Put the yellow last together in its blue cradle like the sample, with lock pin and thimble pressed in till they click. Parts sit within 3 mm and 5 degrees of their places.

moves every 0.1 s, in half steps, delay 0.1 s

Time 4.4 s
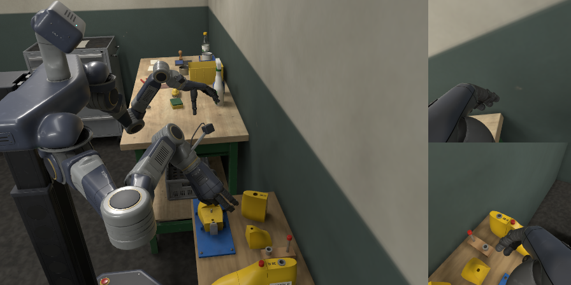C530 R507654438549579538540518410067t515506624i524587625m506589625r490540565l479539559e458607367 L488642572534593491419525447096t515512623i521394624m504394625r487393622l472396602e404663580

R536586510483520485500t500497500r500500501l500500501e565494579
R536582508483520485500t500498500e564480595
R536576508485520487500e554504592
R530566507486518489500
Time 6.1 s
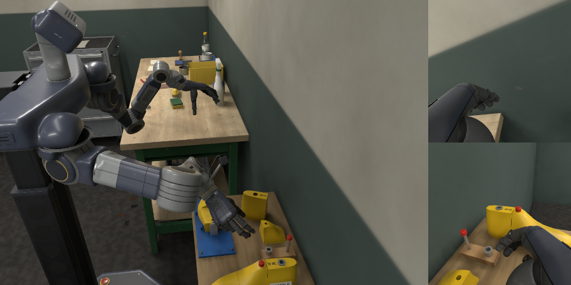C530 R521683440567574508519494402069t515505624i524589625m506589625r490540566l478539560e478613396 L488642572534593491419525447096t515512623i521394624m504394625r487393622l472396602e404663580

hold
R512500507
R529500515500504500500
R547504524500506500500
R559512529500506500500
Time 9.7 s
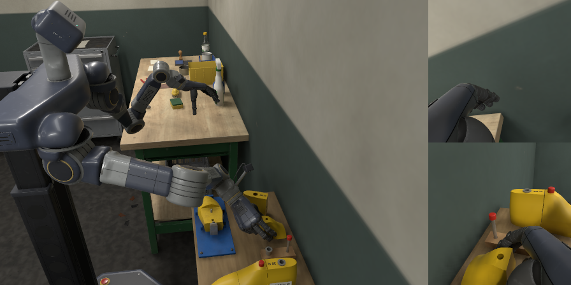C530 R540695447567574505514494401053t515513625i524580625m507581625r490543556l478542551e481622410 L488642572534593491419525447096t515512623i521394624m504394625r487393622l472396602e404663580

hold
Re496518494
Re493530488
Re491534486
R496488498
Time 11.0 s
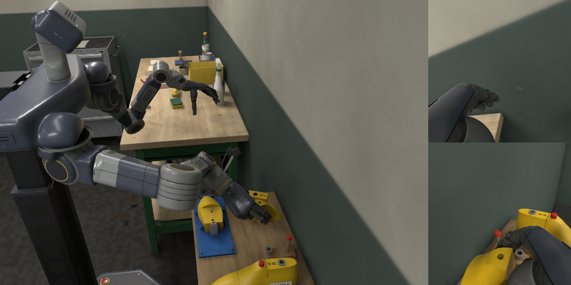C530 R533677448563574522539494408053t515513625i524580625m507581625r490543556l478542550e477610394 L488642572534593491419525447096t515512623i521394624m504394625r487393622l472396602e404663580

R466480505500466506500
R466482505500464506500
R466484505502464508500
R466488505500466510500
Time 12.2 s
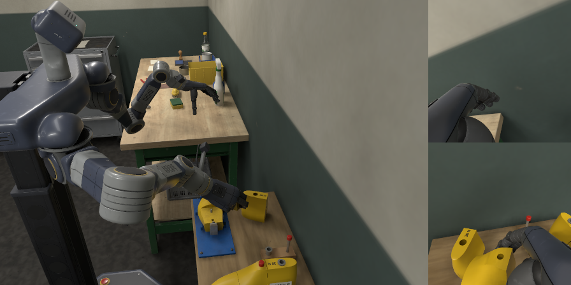C530 R509671454516583554593505464053t515513625i524580625m507581625r490543556l478542550e457595369 L488642572534593491419525447096t515512623i521394624m504394625r487393622l472396602e404663580

R466508507504466496500e467522469
R466512507508466494500e463536466
R466514505510468490500e458548462
R470520503513470489500e454564464
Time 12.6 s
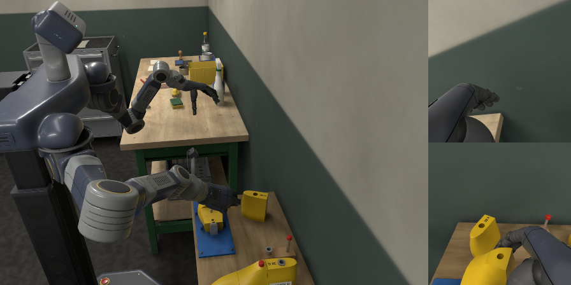C530 R503673456504582558599504487053t516513625i524580625m507581625r490543556l478542550e449600362 L488642572534593491419525447096t515512623i521394624m504394625r487393622l472396602e404663580

R472524503515472489500e453572470 Le502498500
R478528503514478491500e457570478
R484530503512486495500e468560489
R490520502506492496500
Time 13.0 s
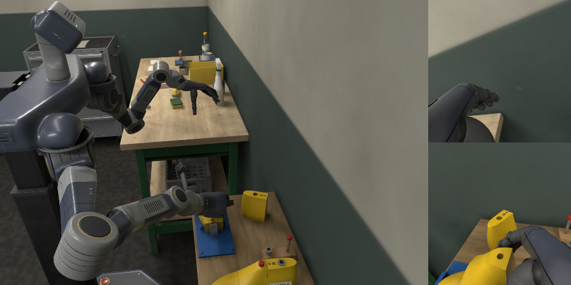C530 R496678457497576565600496509053t516513625i524580625m507581625r490543556l478542550e439614355 L488642572534593491419525447096t515512623i521394624m504394625r487393622l472396602e404663580

hold
R498500500500500500500
R498498500
hold
R498504494502500502500
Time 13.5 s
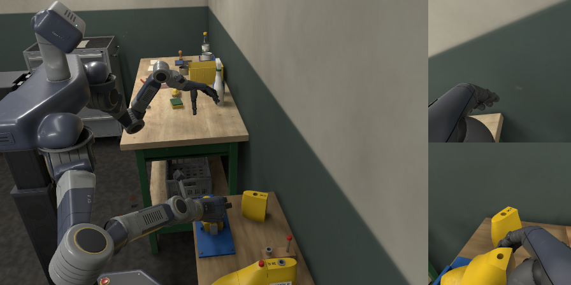C530 R495681458496573568599493514053t516513625i524580625m507581625r490543556l478542550e437619354 L488642572534593491419525447096t515512623i521394624m504394625r487393622l472396602e404663580

R501514488504502504500
R501518488
R498518496
R498520500e496524502
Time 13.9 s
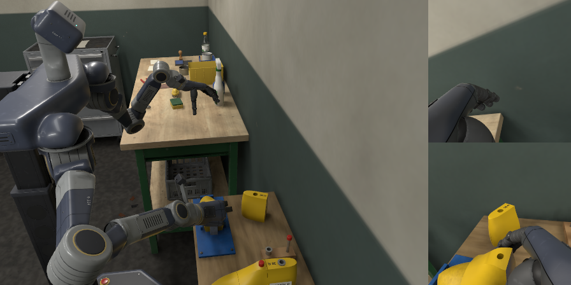C530 R495684456495572570599495513053t516513625i524580625m507581625r490543556l478542550e436620354 L488642572534593491419525447096t515512623i521394624m504394625r487393622l472396602e404663580

R498522500e494530504
R498516500e494522502
Re500508502
hold
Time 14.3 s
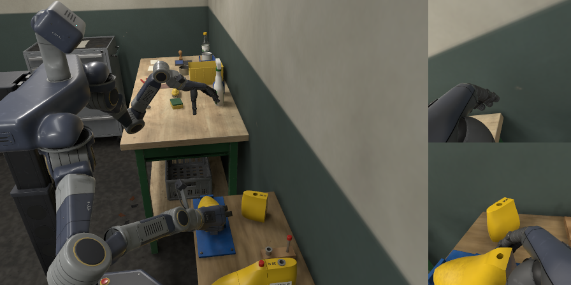C530 R495688456495572570599495513053t516513625i524580625m507581625r490543556l478542550e434625355 L488642572534593491419525447096t515512623i521394624m504394625r487393622l472396602e404663580

hold
Rt503538490i498480496m499480495
Rt501518497i499491499m499491498
Rt500499500i500501500m500501500
Rt500498500i500502500m500502500
Rt500498500i500503500m500503500
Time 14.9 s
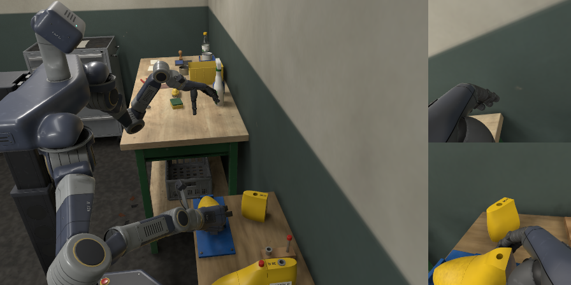C530 R495688456495572569599495513056t516511625i524581625m507582625r490543556l478542550e434625355 L488642572534593491419525447096t515512623i521394624m504394625r487393622l472396602e404663580

Rt500497500i500504500m500504500
Rt500493499i500507500m500507500r500499502l500499501
Rt500496500i500504500m500504500r500498506l501498505
Rt500497500i499502500r500499504l501498504
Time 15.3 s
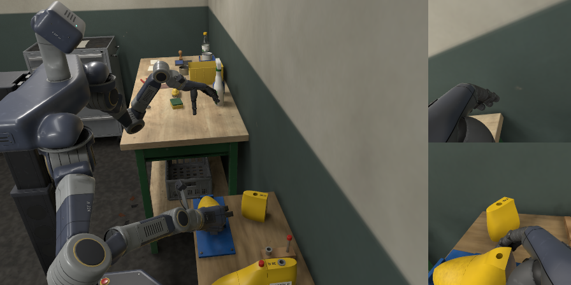C530 R495688456495572569599495513067t515506624i524587625m507588625r490543557l478541551e434625355 L488642572534593491419525447096t515512623i521394624m504394625r487393622l472396602e404663580

R498484496i499501500r500497504l501499506
R498464492r500498504e500466494
R501446482i500501500l500499504e496442490
R501436472l500500502e496412490
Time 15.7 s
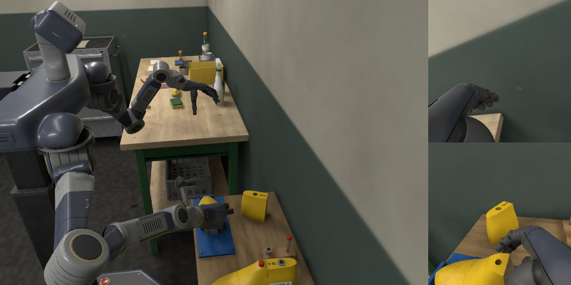C530 R495685455495572569599495513070t515504624i523588625m507589625r490540562l479540557e434622354 L488642572534593491419525447096t515512623i521394624m504394625r487393622l472396602e404663580

R501440468r500500502e494406496
R501454472l501500501
R499472484r500501501
Rt500501500r500501501
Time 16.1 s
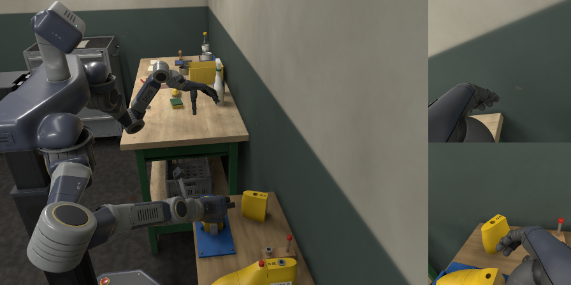C530 R496672449495572569599495513070t515504624i524589625m507589625r490539565l479539559e433604353 L488642572534593491419525447096t515512623i521394624m504394625r487393622l472396602e404663580

hold
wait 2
Rt500499500i500502500
Rt499495500i499507500m499504500r500499505l500499502
Rt500489500i498510500m499510500r499505532l501496516
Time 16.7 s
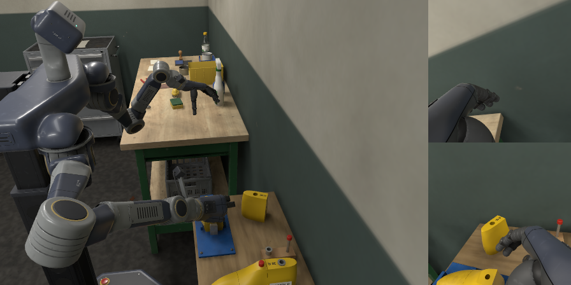C530 R496672448495572569599495513070t515505624i524589625m507589625r490540566l479539560e433601353 L488642572534593491419525447096t515512623i521394624m504394625r487393622l472396602e404663580

Rt500486499i498510500m498515500r497534553l498514541
Rt500488499i498510499m498513500r498564546l493549544
Ri499507499r499560522l492561526
Rr500530503l494545504
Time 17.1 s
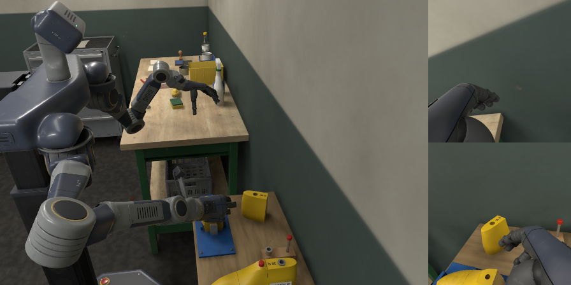C530 R496672448495572569599495513096t515491624i521602625m505603626r488571620l477553602e433601353 L488642572534593491419525447096t515512623i521394624m504394625r487393622l472396602e404663580

Rt500499500r500512498l499524493
Rl500511495
hold
Rt500510502i500496501m500496500r500496500l500496502
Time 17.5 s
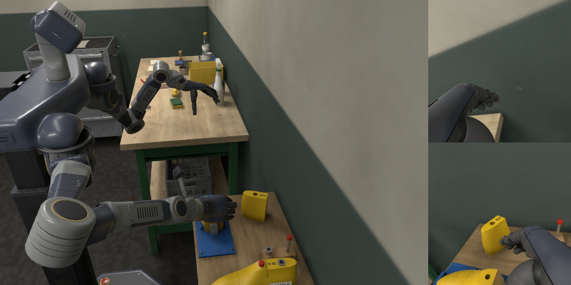C530 R496672448495572569599495513096t515488623i521604625m504606626r488605622l472602603e433601353 L488642572534593491419525447096t515512623i521394624m504394625r487393622l472396602e404663580

R502498502498506502500i500495501m500489500r500489500l500496502
R504498506494514504500t500508501i500497500r500495500l500496502
R505500512490522508500t500504500i500501499m500496500r500495500l500498501
R509500514488528509500m500498500r500497500e510572502
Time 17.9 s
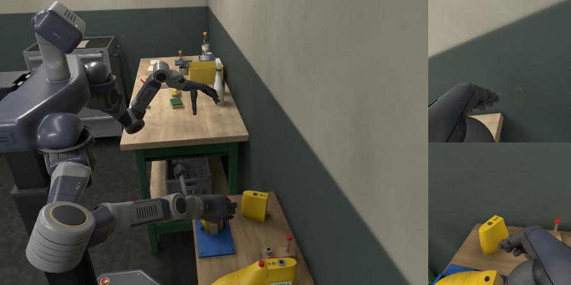C530 R496672449496573569599496510086t515496625i521597627m504599626r488599622l472597606e432605352 L488642572534593491419525447096t515512623i521394624m504394625r487393622l472396602e404663580

R511500515490532510500i500504498e525564513
R513500517490534510500t500502500i500507498m500499500e539558520
R513498517492534510500t500512501i500501500m500497500
R513498517494534510500t500499500i501504498m500500499
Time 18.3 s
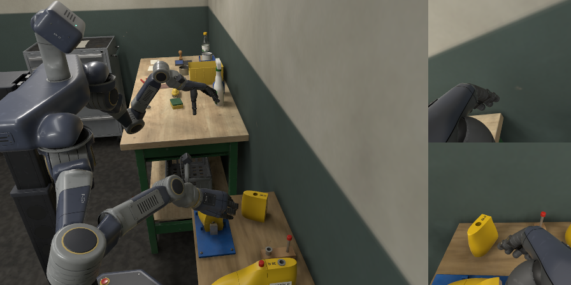C530 R499672451505578563599503488081t515499625i520595627m504595626r488595621l472596607e436620354 L488642572534593491419525447096t515512623i521394624m504394625r487393622l472396602e404663580

R513500517494536508500m500501500
R513502517496536508500i500503498m500501500
R513502519498536506500
R513502519498536504500i500504498
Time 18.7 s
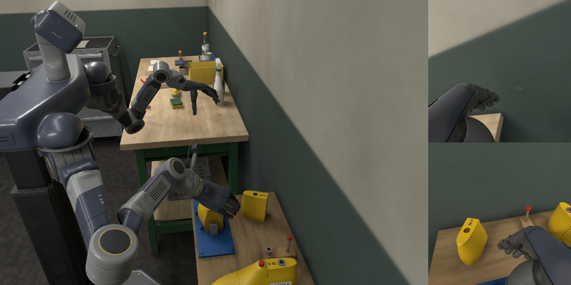C530 R503672455517581556590510458081t515499625i521596627m504595625r488595621l472596607e449627363 L488642572534593491419525447096t515512623i521394624m504394625r487393622l472396602e404663580

R513502517498536502500i500505498
R513500517500538500500t500510501i500503499m500497500
R511502517500538498500t501521501i500497501m500494500
R511502519500536496500t501529499i500492501m500492500e553488564
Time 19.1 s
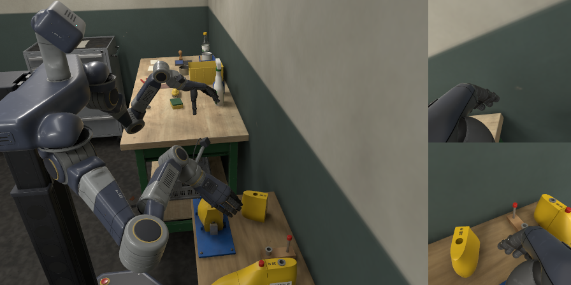C530 R507672459530582549575511435080t515500625i520595627m504594625r488595621l472596607e461632375 L488642572534593491419525447096t515512623i521394624m504394625r487393622l472396602e404663580

R511502519500536494500t500491499i501507498m500503500e557462565
R513500519500536494500i501506497e551462566
R513500519500536494500i500505498e545464574
R513502517500536492500i500499499e539462574
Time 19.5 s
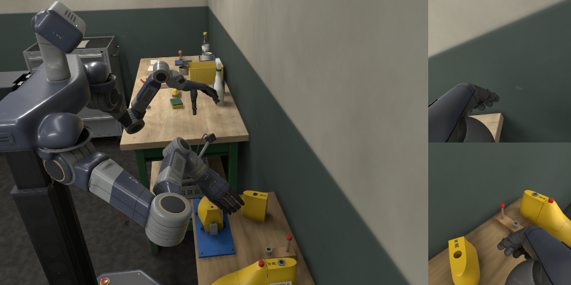C530 R511673463545581538555509417073t515507626i521597626m504593625r488595621l472596607e473628390 L488642572534593491419525447096t515512623i521394624m504394625r487393622l472396602e404663580

R513502517500536490500i500498500e533462578
R511500519498536490500e527468579
R511500519498534492500e520468581
R513502519498534492500e515468579
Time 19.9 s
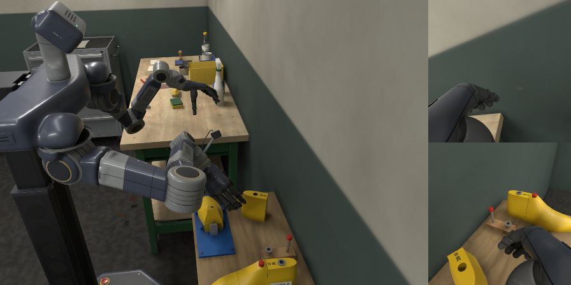C530 R515673466559577524530506405081t515499625i521595626m504595625r488595621l472596607e480620407 L488642572534593491419525447096t515512623i521394624m504394625r487393622l472396602e404663580

R515500519496536492500e508472580
R513500519496536492500e502478582
R513502519496536492500e498476582
R515502517496534494500e493480578 Le502500500
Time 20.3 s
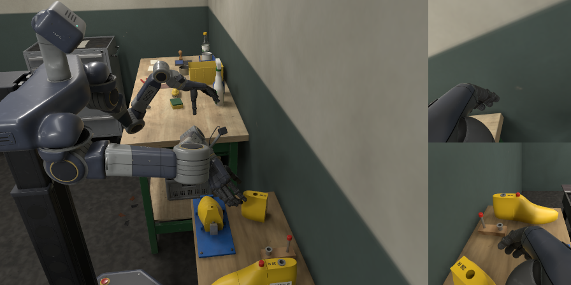C530 R518674470567574507507503400081t515499625i521595626m504595625r488595621l472596607e483614425 L488642573534593491419525447096t515512623i521394624m504394625r487393622l472396602e404663580

R515500517498534494500e489488570
R513500517498532496500e487494567
R509502512498524498500e486502553
R508498508500516498500e490504538
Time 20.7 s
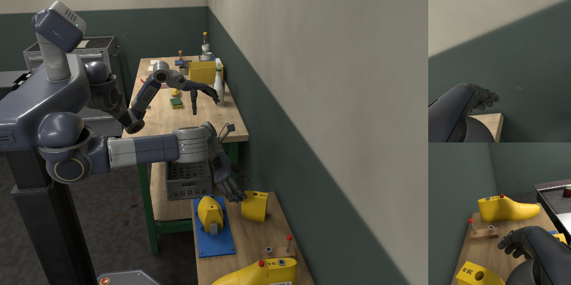C530 R523674474570570484478500403081t515499625i521595626m504595625r488595621l472596607e481611441 L488643573534593491419525447096t515512623i521394624m504394625r487393622l472396602e404663580

R504498502500508500500e495500518
R498500498500502500500
hold
hold
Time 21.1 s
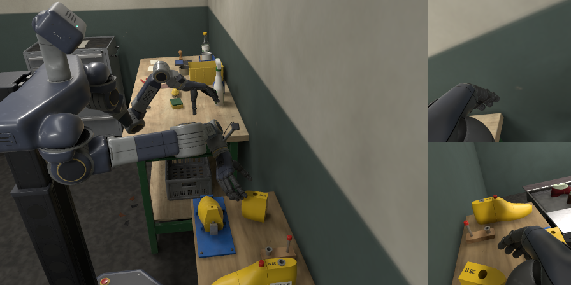C530 R524674475569570478470500405081t515499625i521595626m504595625r488595621l472596607e479611446 L488642573534593491419525447096t515512623i521394624m504394625r487393622l472396602e404663581

R512516493500500500500
R525534487
R529546487
R527548489500500500500
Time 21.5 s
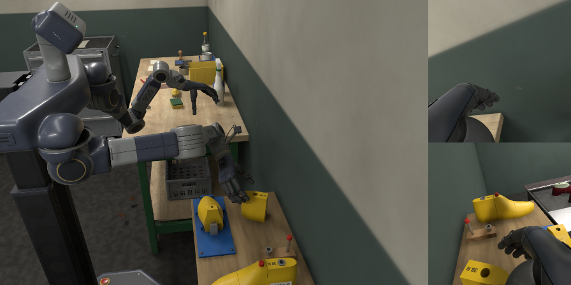C530 R527678474569569478470500405081t515499625i521595626m504595625r488595621l472596607e479613446 L488642573534593491419525447096t515512623i521394624m504394625r487393622l472396602e404663581

R518544491
R510534492t500503500i500497500m500496500r500496500l500496501
R504522496t500504500i500496500m500495500r500495500
R500510498i500496500m500495500r500495500l500495502
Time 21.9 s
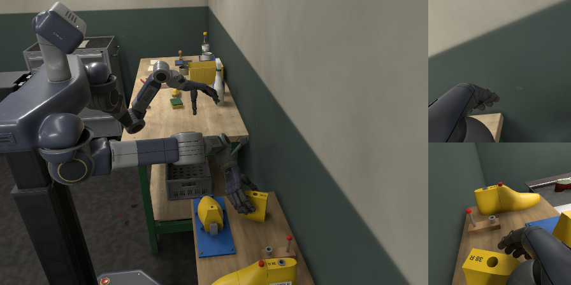C530 R531687472568569478470500405081t515499625i521595626m504595625r488595621l472596607e478619448 L488642573534593491419525447096t515512623i521394624m504394625r487393622l472396602e404663581

Rt500503500i500496500m500495500r500495500l500495501
Rt500503500i500496500m500495500r500495500
Rt500503500i500496500m500495500r500495500l500497500
Rt500503500i500496500m500495500r500495500l500497499
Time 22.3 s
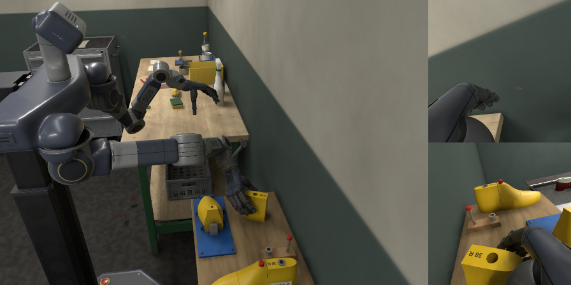C530 R532689472569569478470500405069t515504625i521588626m504587625r488587621l473586610e478620449 L488642573534593491419525447096t515512623i521394624m504394625r487393622l472396602e404663581

Rt500503500i500496500m500495500r500495500l500497500
Rt500503500i500496500m500495500r500495500l500496500
Rt500503500i500496500m500495500r500495500l500495500
Rt500504500i500495500m500495500r500495500
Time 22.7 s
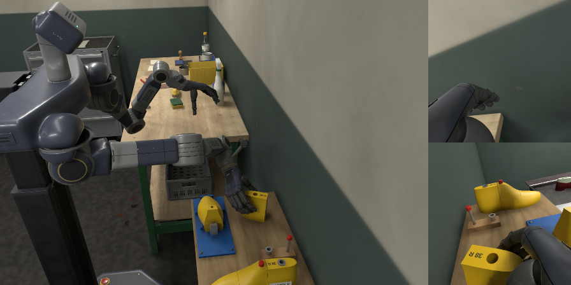C530 R532689472569569478470500405060t515507625i521584626m504581625r488581621l473582609e478620449 L488642573534593491419525447096t515512623i521394624m504394625r487393622l472396602e404663581

Rt500504500i500495500m500499500r500495500l500496500
Rt500504500i500495500m500501500r500495500l500496500
Rt500504500i500495500r499500500l500495500
Rt500505500i500494500l500496500
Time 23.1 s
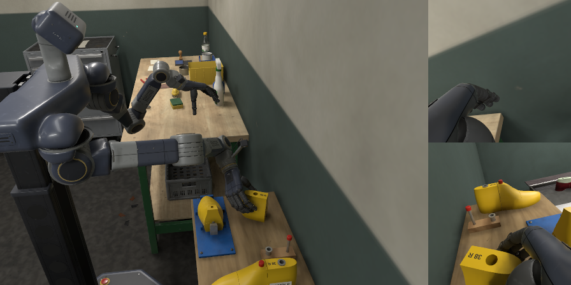C530 R532689472569569478470500405052t515512625i521578626m504579625r488576622l473577609e478620449 L488642573534593491419525447096t515512623i521394624m504394625r487393622l472396602e404663581

Rt499500500i500494500r500501500l500495500
Rt500514498i500492498m500496499r500498500l500501500
Rt502530493i499485496m500491498r501496499l500501500
Rt504543487i499479494m500488497r500494499
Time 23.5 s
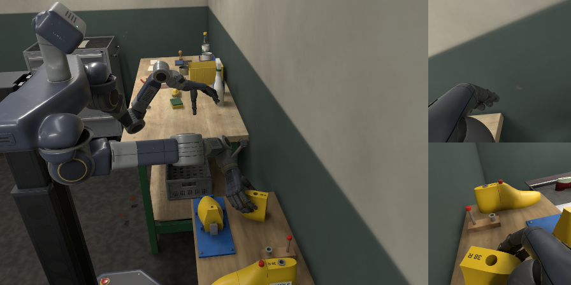C530 R532689472569569478470500405049t515513625i521574626m504579625r487577622l473572609e478620449 L488642573534593491419525447096t515512623i521394624m504394625r487393622l472396602e404663581

Rt503541487i499478494
Rt503541486i500475493m500488497l500498500
hold
Rr501494499
R498500496
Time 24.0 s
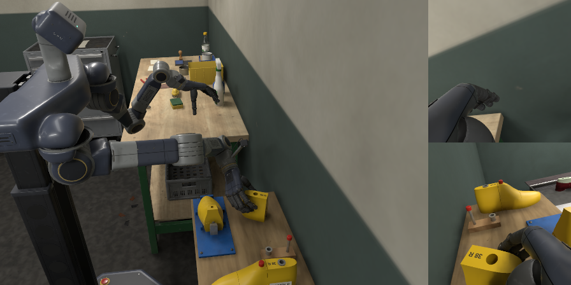C530 R532689472569569478470500405045t516516624i522575625m504577625r487577621l473572609e478620449 L488642573534593491419525447096t515512623i521394624m504394625r487393622l472396602e404663581

R496500494
hold
hold
hold
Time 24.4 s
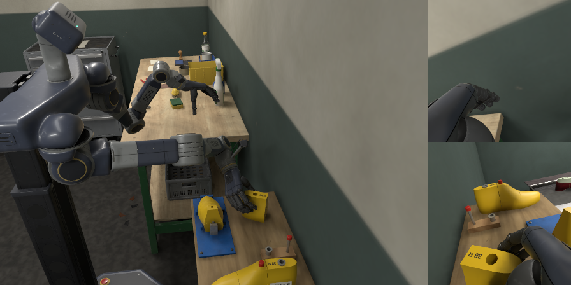C530 R531689472569569478470500405045t516516624i522574625m504576625r488577621l473571609e478620448 L488642573534593491419525447096t515512623i521394624m504394625r487393622l472396602e404663581

R498496498
R498492498
R498486498
R498480498
R498478498
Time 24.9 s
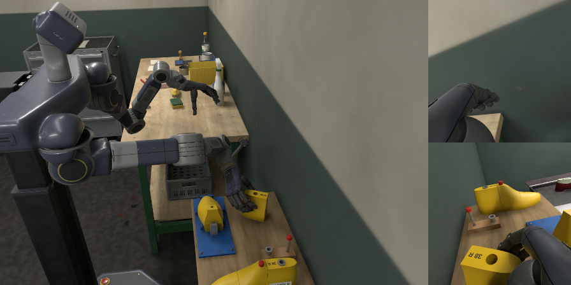C530 R531688472568570478470500405045t516516624i522574625m504577625r488577621l473571609e478620448 L488642572534593491419525447096t515512623i521394624m504394625r487393622l472396602e404663581

R498476498
R498482498
hold
hold
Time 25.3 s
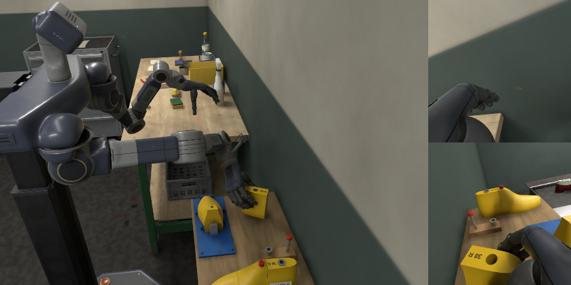C530 R531684472568570478470500405045t516516624i522574625m504577625r488577621l473571609e479617447 L488642573534593491419525447096t515512623i521394624m504394625r487393622l472396602e404663581

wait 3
Re500518496
hold
R496494496e501516488
R496480494500498498500
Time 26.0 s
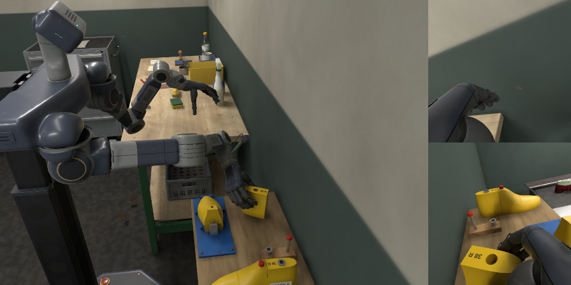C530 R531684472568570478470500405045t516516624i522574625m504577625r488577621l473571609e479619446 L488642573534593491419525447096t515512623i521394624m504394625r487393622l472396602e404663580

R497468488500492500500
R495458476502482500500
R490456464502472502500
R488460457504466504500
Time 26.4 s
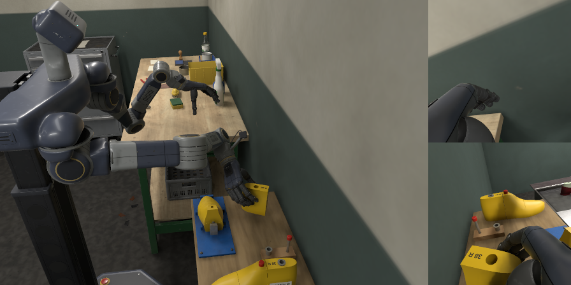C530 R531678470570570483476500403045t516516624i522574625m504577625r488577621l473571609e481616439 L488643573534593491419525447096t515512623i521394624m504394625r487393622l472396602e404663580

R486466459504464504500
R484472461504464506500
R484476463504466508500
R484478465504466508500
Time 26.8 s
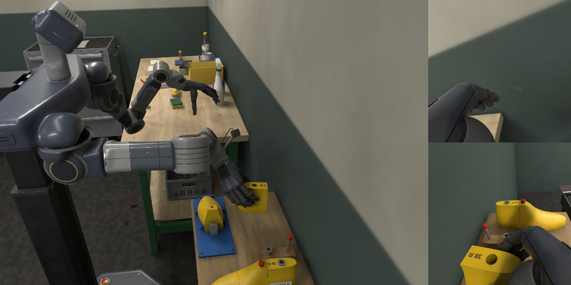C530 R528671462569572504504503400045t516516624i522574625m504577625r488577621l473571609e483605419 L488642572534593491419525447096t515512623i521394624m504394625r487393622l472396602e404663580

R484480465504464510500
R482482463503466512500
R482482465503466512500t502540487i498475493m501487497
R481484467504466510500
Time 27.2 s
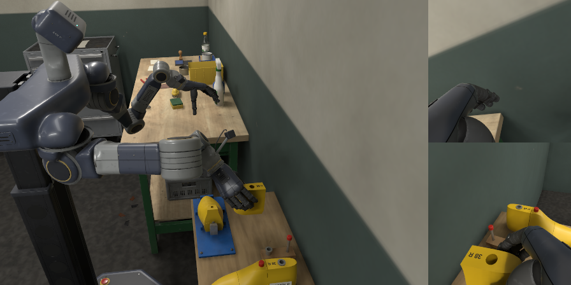C530 R525668455559577524529507405045t516516624i522574625m504577625r488577621l473571609e478596401 L488642572534593491419525447096t515512623i521394624m504394625r487393622l472396602e404663580

R481484467504466510500e456484416
R481486467501464512500e450494414
R481488467499464512500e446508414
R481488469500464510500e443524419
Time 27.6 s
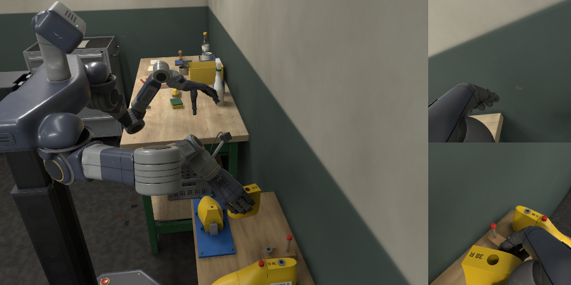C530 R520665449544581539553512416045t515516624i520574625m504576625r488576621l473571609e468592382 L488642572534593491419525447096t515512623i521394624m504394625r487393622l472396602e404663580

R481490469500464510500e439526425
R481490469500464508500e437526433
R477492471500464506500e435526439
R477494471498464502500e438512453
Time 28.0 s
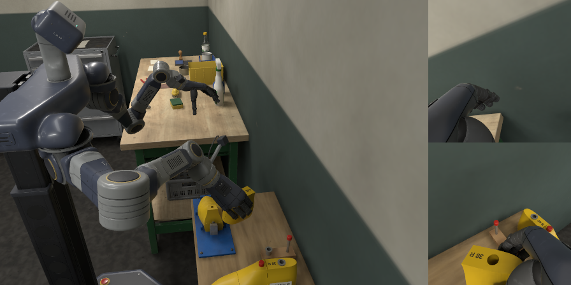C530 R516664442525584549573517433045t515516624i520575625m504576625r488576621l473571609e455597366 L488642572534593491419525447096t515512623i521394624m504394625r487393622l472396602e404663580

R477496473500462500500
R477496475502462498500
R475498475502464494500
R473502477504464492500
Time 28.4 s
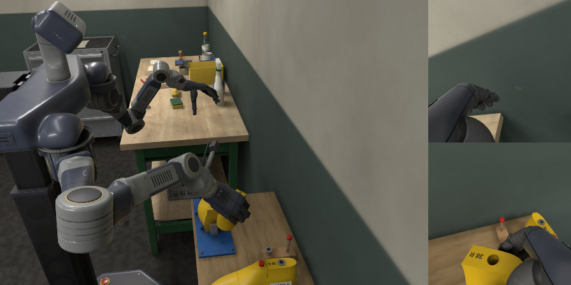C530 R511663437510584554588517456045t516516624i520575625m504576625r488576621l473571609e440598356 L488642572534593491419525447096t515512623i521394624m504394625r487393622l472396602e404663580

R475504481508464490500
R475506483511466488500
R475508487513468489500
R476512491515470487500e453546482
